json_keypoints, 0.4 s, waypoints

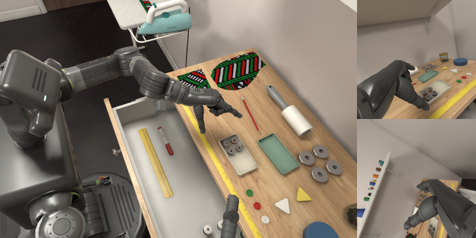R 398 -399 518, 84 54 2, 51 -79 -34, 96, tips 15 -12 123, 21 106 124, 4 106 125, -13 107 122, -28 104 102. L 539 -114 292, 36 -55 -75, -82 20 -54, 72, tips 15 12 123, 15 -106 124, 6 -44 74, -10 -40 66, -21 -39 60. Camera 256 -388 873, 25 48 -84, 91 -41 4
{"right": {"points": [297.0, -463.3, 515.9, 368.9, -353.2, 537.6, 427.8, -444.9, 497.9], "thumb": [14.9, -12.0, 123.1], "index": [21.1, 105.6, 124.2], "middle": [3.9, 106.3, 125.3], "ring": [-12.6, 106.7, 121.6], "little": [-28.2, 104.3, 102.2]}, "left": {"points": [496.1, -47.3, 382.2, 501.7, -104.3, 267.2, 576.8, -122.9, 316.7], "thumb": [15.1, 12.3, 123.0], "index": [15.4, -105.5, 123.8], "middle": [6.0, -43.6, 74.1], "ring": [-9.7, -40.3, 66.4], "little": [-21.5, -38.7, 59.5]}}

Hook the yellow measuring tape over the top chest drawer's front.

{"right": {"points": [296.7, -463.6, 515.9, 368.4, -353.4, 537.6, 427.5, -445.1, 498.2]}, "left": {"points": [484.1, -156.0, 368.0, 487.6, -150.8, 239.7, 541.9, -217.7, 271.3], "thumb": [15.0, 11.9, 123.1], "index": [15.6, -105.6, 124.2], "middle": [6.1, -43.6, 74.0], "ring": [-9.8, -40.6, 66.5], "little": [-20.6, -38.8, 60.0]}}
